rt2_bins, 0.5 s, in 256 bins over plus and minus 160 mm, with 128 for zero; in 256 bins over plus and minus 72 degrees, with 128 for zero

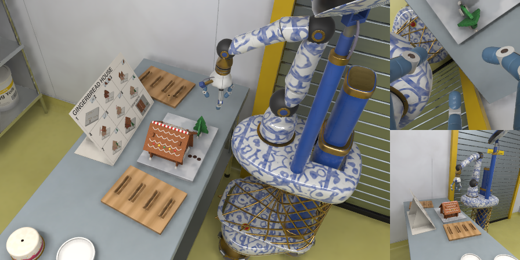R 323 18 246, 7 0 -100, 42 -91 3, 73, tips 0 -45 147, 39 22 147, -39 22 146. Base. Camera 4 1110 1313, 24 -62 -74, -93 -38 3

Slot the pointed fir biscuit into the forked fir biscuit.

0 125 128 132 128 128 128 122 128 128 128 128 128 128 128 128 128 128 128 128
